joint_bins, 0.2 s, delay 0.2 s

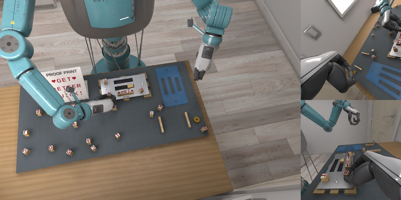R joints 73 24 -94 54 141 -72 -48, 443 -74 52, -69 23 -68, 30 95 2, 3, tips 16 35 124, 16 59 125, 7 45 63. L joints 33 37 -7 121 49 -95 5, 482 270 185, 0 0 -100, -91 42 0, 0, tips 17 -42 106, 19 -54 107, 7 -44 68. Torso joints 294. Base. Camera 868 -30 876, -41 14 -90, 22 97 5

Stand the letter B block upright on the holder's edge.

128 128 128 128 128 128 128 19 128 124 128 128 132 128 128 128 128 128 128 128 128 128 128 128 0 128 128 128 128 128 128 128 128 128 128 128 128 128
